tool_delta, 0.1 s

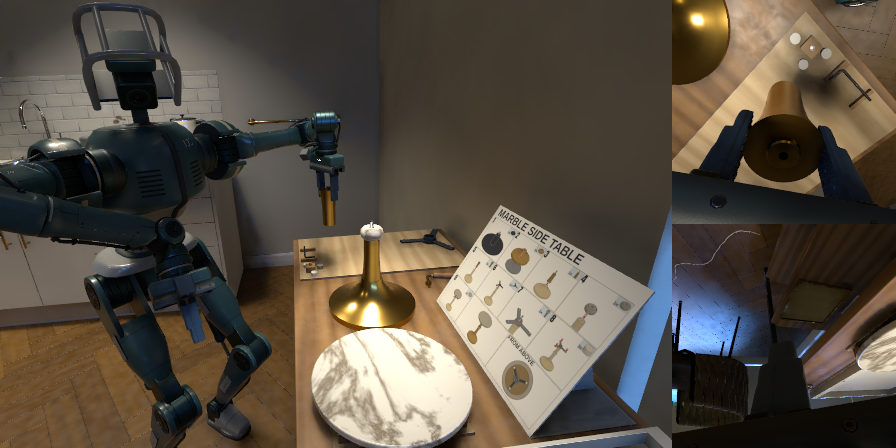R -279 437 587, 35 82 -46, 80 0 60, 0. L -35 301 1060, 0 100 0, -61 0 79, 52. Base. Camera 559, -1 35 94, 100 4 0

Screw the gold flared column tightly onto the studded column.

R500500500 L513455476500500493490 B500500500
